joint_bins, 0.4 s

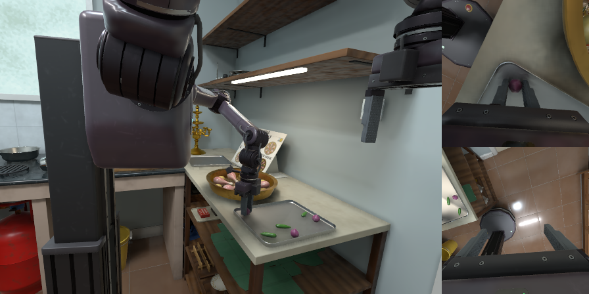R joints -13 139 28 113 -72 45 139, 421 -291 374, 0 0 -100, 0 -100 0, 110. L joints 84 52 -115 116 -64 -17 101, 364 207 20, 0 0 -100, 76 64 0, 26. Torso joints 778. Base. Camera 120 -542 410, 17 97 -19, 99 -16 5

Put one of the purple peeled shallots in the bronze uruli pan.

128 128 128 128 128 128 128 255 135 132 133 137 118 133 134 55 128 128 128 128
